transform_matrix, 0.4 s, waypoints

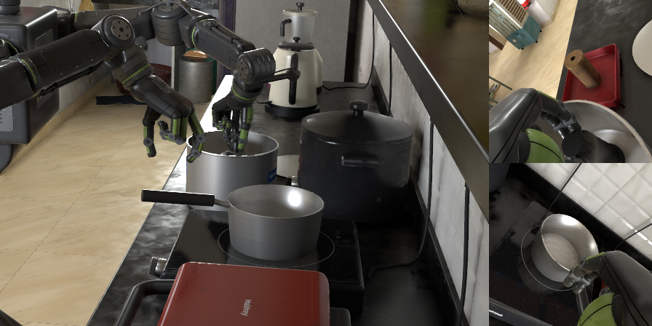R 398 -325 218, 0 0 -100, 98 -18 0, 56, tips 15 11 124, 24 83 126, 7 82 126, -10 40 66, -22 39 60. L 511 67 127, 0 0 -100, 45 -89 0, 26, tips 15 -26 125, 24 -66 126, 7 -66 126, -10 -40 66, -22 -39 59. Base. Camera 514 -1697 635, 1 95 -30, 100 0 4
right matrix: 0.183 0.983 0.004 0.398 0.983 -0.183 0.001 -0.325 0.002 0.004 -1.000 0.218; gripper: 0.056; thumb: 0.015 0.011 0.124; index: 0.024 0.083 0.126; middle: 0.007 0.082 0.126; ring: -0.010 0.040 0.066; little: -0.022 0.039 0.060
left matrix: 0.895 0.447 0.000 0.511 0.447 -0.895 0.002 0.067 0.001 -0.002 -1.000 0.127; gripper: 0.026; thumb: 0.015 -0.026 0.125; index: 0.024 -0.066 0.126; middle: 0.007 -0.066 0.126; ring: -0.010 -0.040 0.066; little: -0.022 -0.039 0.059
base: 0.000 0.000 0.000

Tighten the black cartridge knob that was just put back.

right matrix: 0.183 0.983 0.004 0.398 0.983 -0.183 0.002 -0.325 0.002 0.004 -1.000 0.218; gripper: 0.057; thumb: 0.015 0.010 0.124; ring: -0.010 0.040 0.065; little: -0.021 0.039 0.059
left matrix: 0.995 0.104 0.006 0.513 0.104 -0.995 0.002 0.067 0.006 -0.001 -1.000 0.128; gripper: 0.008; thumb: 0.017 -0.045 0.118; index: 0.023 -0.060 0.122; middle: 0.006 -0.059 0.122; ring: -0.010 -0.040 0.064; little: -0.021 -0.039 0.056
